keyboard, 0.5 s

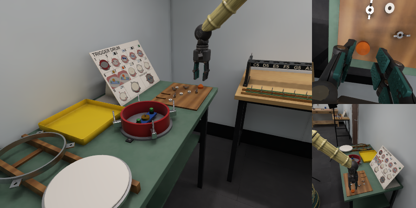R 235 344 1034, 0 100 -1, -81 0 58, 40. Base. Camera 417, -3 44 90, 100 6 0

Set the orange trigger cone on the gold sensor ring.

> f11
